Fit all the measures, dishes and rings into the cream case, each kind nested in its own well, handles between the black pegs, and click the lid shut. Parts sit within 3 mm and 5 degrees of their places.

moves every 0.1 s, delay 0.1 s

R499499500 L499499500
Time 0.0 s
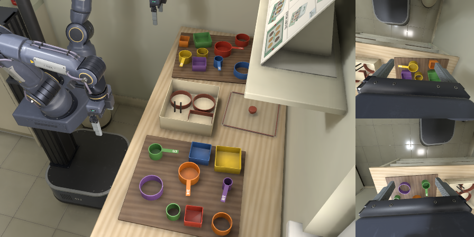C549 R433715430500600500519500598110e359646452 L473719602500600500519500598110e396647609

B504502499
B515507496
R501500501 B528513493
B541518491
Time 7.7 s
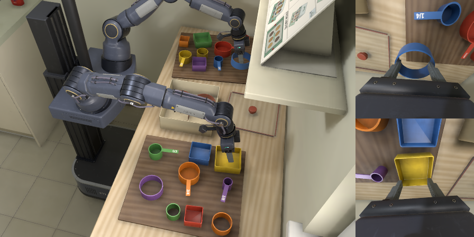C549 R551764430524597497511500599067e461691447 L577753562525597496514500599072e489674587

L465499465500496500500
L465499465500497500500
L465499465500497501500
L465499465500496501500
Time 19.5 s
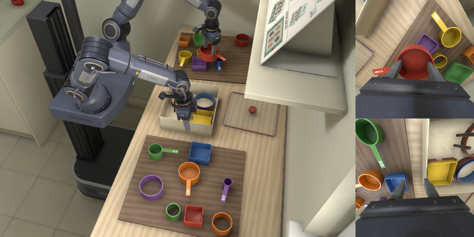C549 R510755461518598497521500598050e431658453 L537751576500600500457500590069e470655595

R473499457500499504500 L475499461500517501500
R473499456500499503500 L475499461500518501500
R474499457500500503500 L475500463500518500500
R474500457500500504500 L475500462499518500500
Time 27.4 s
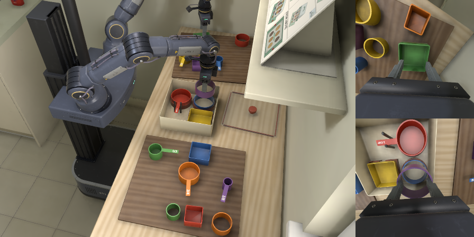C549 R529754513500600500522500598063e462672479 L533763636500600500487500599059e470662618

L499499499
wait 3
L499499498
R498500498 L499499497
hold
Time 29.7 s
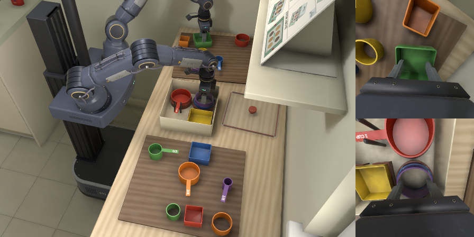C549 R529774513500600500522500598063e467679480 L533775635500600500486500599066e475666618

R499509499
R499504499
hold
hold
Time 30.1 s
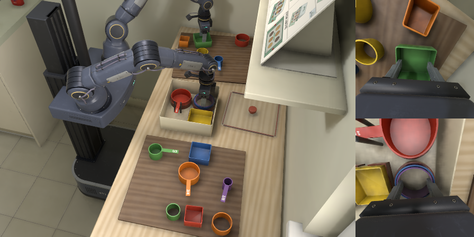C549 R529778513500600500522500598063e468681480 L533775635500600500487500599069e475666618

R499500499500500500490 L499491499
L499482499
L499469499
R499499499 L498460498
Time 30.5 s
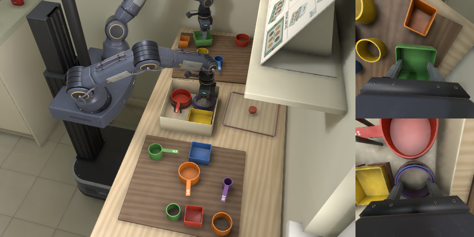C549 R529778513500600500522500598063e468681480 L533770635500600500487500599069e473665618

R499495499500500500496 L498456489500502500500
R499488499 L497459477500503500500
R499477500 L496472463500503500500
R498467499501500500492 L495488453500503500500
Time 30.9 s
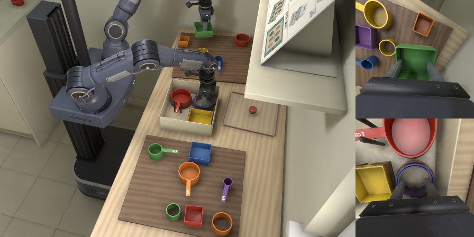C549 R529775513500600500522500598053e468680480 L533754630500600500489500599069e465658615

R497458494 L496496448500504500500
R496457486500499500500e486484488 L496498448500504500500
R494469471500498500500 L496499448500503500500
R491486456500498500500 L495499448500503500500
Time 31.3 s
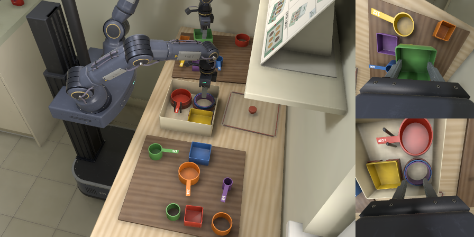C549 R529759510500600501521499598045e462673477 L531751609500600500494500600069e462654610

R489496450500498500500 L495499448499503500500
R489499449500498500500 L496499449500504500500
R490500449500498500500 L496499449500504500500
R490500448499498500500 L495499448499503500500
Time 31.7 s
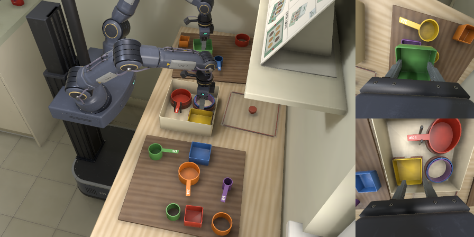C549 R525755490500600501518499598045e455669465 L530751586500600500499500600069e464653603

R489499449499498500500 L495499449499503500500
R489499449500498500500 L496499449500503500500e511504481
R489499448500498500500 L496499448500504500500
R490500449500498500500e489505478 L496499449500504500500
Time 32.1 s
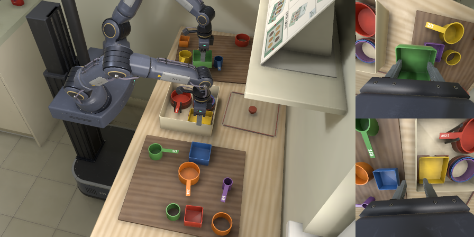C549 R520755464500600501514499599045e448667455 L528751560500600500505500600069e467654595

R490499450500498500500e490506479 L495499450500503500500
R489499450499498500500e491506482 L495499449499503499500
R490499450499498500500 L496500449499503499500
R490500450500498500500 L496500450500503500500
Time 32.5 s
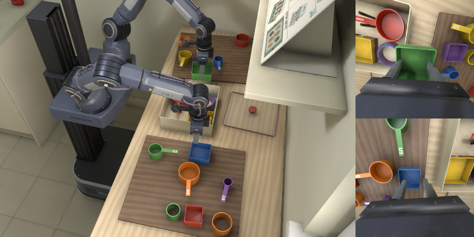C549 R515756441500600500511500599045e442669446 L526751537500600500510500600069e471656583

R490502450500498500500 L496499450500504500500
R490505453499498500500 L496499451500504500500
R491511461499498500500 L496499450499503500500
R493516472 L495499450499503500500
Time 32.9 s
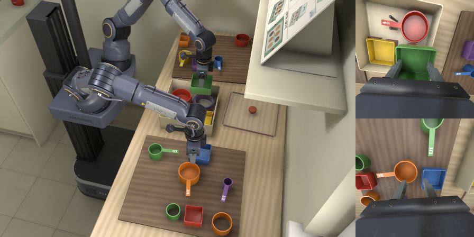C549 R511757420500600500508500600045e439673440 L525751515500600501515499599069e474662569

R496515484500499500500 L495500450499504500500
R498512494 L496500451500503499500
R499507500 L497501457500503499500
R499501502499500500500 L497503465
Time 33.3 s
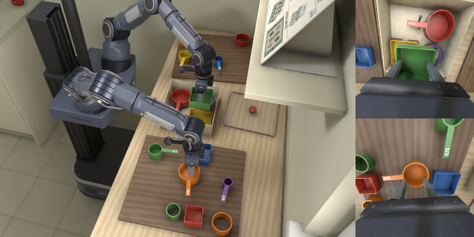C549 R510764413500600501506499600045e440677436 L523751493500600501520499598069e476670554

L498505478499502500500
L498505488
hold
L499500500
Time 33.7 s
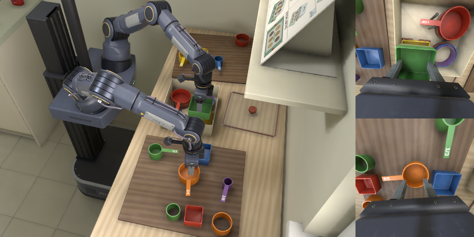C549 R510764413500600500506500600045e440677436 L522753483500600500522500597069e476677545

L499499501
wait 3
R500499502 L500499503
R500499503 L500499504
hold
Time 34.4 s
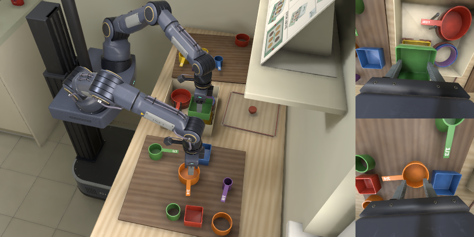C549 R510764413500600500506500600045e440677436 L522753483500600500522500597069e476677545

hold
hold
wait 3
R496507502 L499509501
R494516503 L500519501500499500500
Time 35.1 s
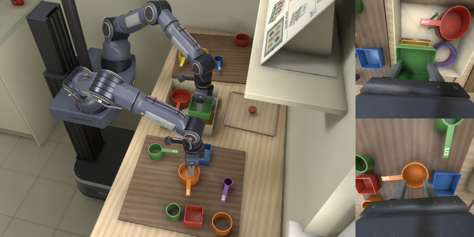C549 R510764414500600500506500600045e440677436 L523754484500600500522500597069e476677545

R495520502 L500526501
R498520502500501500500 L499529502
R499514502 L499525502
R499508501500500500515 L499521502
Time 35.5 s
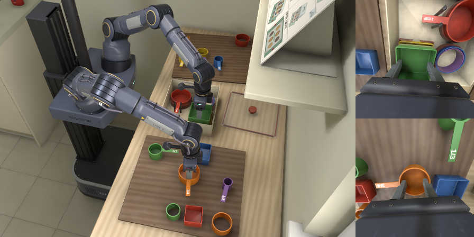C549 R509773414500600500507500600045e441679435 L523766484500600500522500598069e478680544

R499503501 L499516501
L499515501
L500513502
L500509501
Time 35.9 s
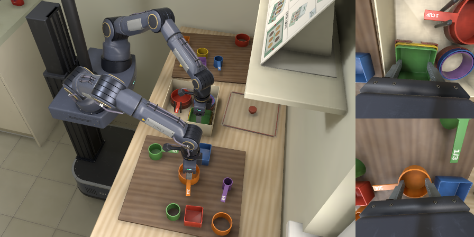C549 R509775414500600500507500600056e441680435 L523774484500600500521500598069e480684542

L499504501
hold
hold
R500494501 L499500501500500500490
R500489501
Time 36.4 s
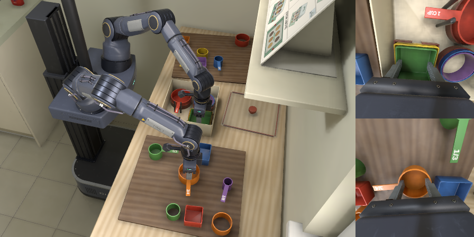C549 R509775414500600500507500600056e441680435 L523775484500600500521500598069e480685542

R500484501
R499482501
R499477501 L499495501
R499474502 L499488501
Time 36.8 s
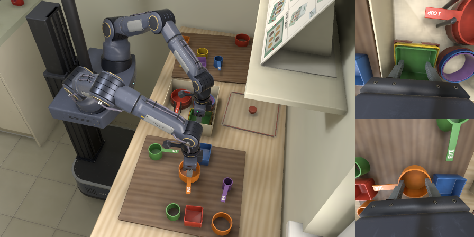C549 R509769414500600500507500600056e440678436 L523776484500600500521500598059e480685542

R499472506 L499477501
R498473511500501500500 L500468503500500499480
R498473515e494489505 L503461509500499498500
R498477519500501500500e494490505 L507461518500497498500
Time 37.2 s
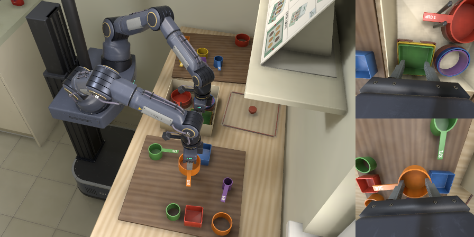C549 R509758416500600500508500600056e437673438 L523767484501600500522500598045e478681544

R498485524500502500500 L513474531499496497500
R498492530 L518489542499495497500
R497496533500501500500 L520497548499495497500
R496497533 L520499548500495496500
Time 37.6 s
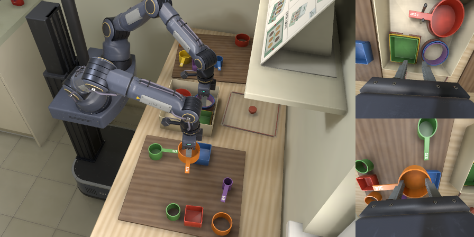C549 R508751426500600500510500600056e435668441 L528755496505600499516500599039e477671553

R497498533500501500500 L520499547500495496500
R497499532500502500500 L520499546500496496500
R497499532 L520499547500496496500
R497499532500501500500 L520499547499495497500
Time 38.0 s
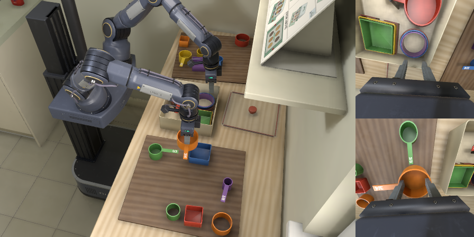C549 R507751440500600500512500599056e434663446 L538755516511599500509499600039e478666565

R497499532500501500500 L520499547500495497500e504497526
R497499532500501500500 L519500546500496496500
R497499532500501500500 L519499545500496496500
R496499533501501500500 L520499547500495496500
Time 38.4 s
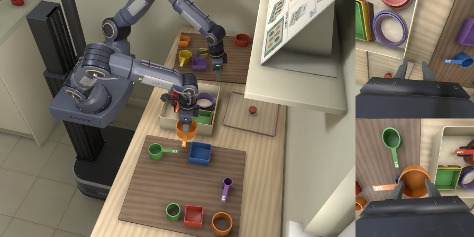C549 R506751454500600500513500599056e434661450 L547755537516599500502500600039e479663577

R496499533501501500500 L520499547500495496500
R497499532500501500500 L520499547500496496500
R497499532500501500500 L520499547501496497500
R497499531500501500500 L520499545501495497500
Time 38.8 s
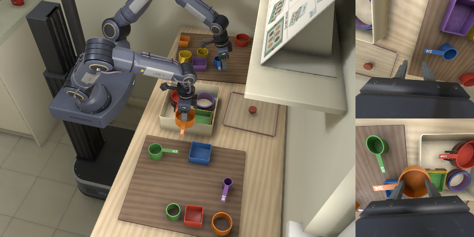C549 R505751468500600500515500599056e435659454 L556755557521598501495500600039e479663586

R497499531500502500500 L520499545500495496500
R497499532 L520499547500495496500
R496499532500501500500e507501507 L519499546501496496500
R496499532 L519499546501496496500
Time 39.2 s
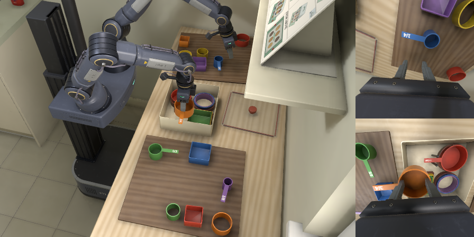C549 R504751482500600500517500599056e437658459 L566755578526596503488500599039e481665593

R497499531501501500500 L519499545501495496500
R497500532501501500500 L520499546501495496500
R496500531500501500500 L520500546501495496500
R496499530500501500500 L520499545501495496500
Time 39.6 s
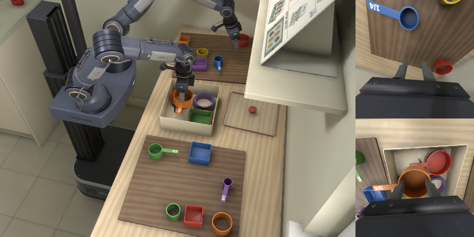C549 R503751497500600500519500598056e441658464 L575755598531595506481500598039e484669600

R497499530500502500500 L520499546501496496500
R497500529 L519499545501496496500
R497501526 L519501546501495496500
R497502522501501500500 L519504544501495496500
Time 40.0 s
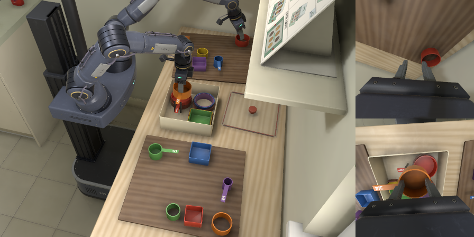C549 R502751510500600499521501598056e444658470 L584756618535593510474500597039e489676607

R498502517 L516511535501496497500
R498502513 L511516526501497497500
R498503509 L505516514501498497500
R498503506 L501511505
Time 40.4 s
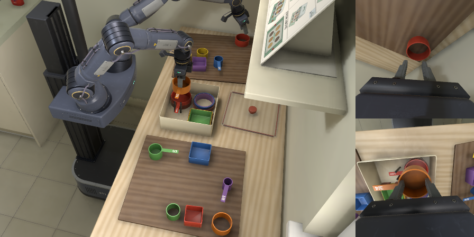C549 R502752518499600500522500598056e447659474 L592760634539591513468500595039e494687612

L499505500
hold
hold
hold
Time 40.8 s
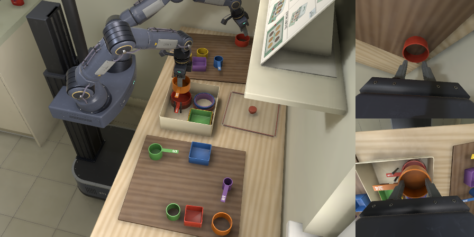C549 R502753520500600500522500598056e447659475 L592764636540591514468500595039e494689613

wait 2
L499498498
R498500498 L499498497500499500500
hold
R499499498 L498499498
hold
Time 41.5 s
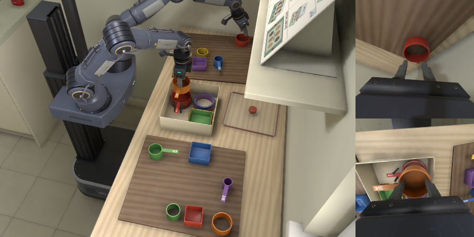C549 R502753520500600500522500598056e447659475 L592764635540591514467500594039e494689612

hold
hold
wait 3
R498509499 L499508501
R498520499500501500500 L499518502
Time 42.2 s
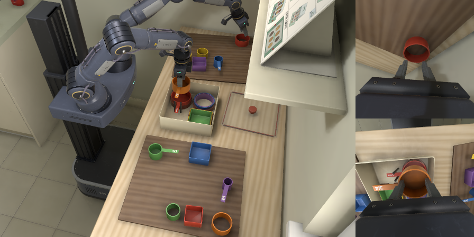C549 R502753519500600500522500598056e447659475 L592764635540591514467500594039e494689612

R499527499 L499522501
R499529499 L498521500
R499525499 L498515500
R498519499 L499508500500500499516
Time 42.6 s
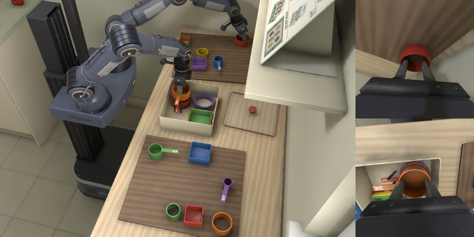C549 R502766519499600500523500597056e452662476 L592774636540591514467500594039e496693613

R498518499
R499517499
R499513499
R498509500e506506498
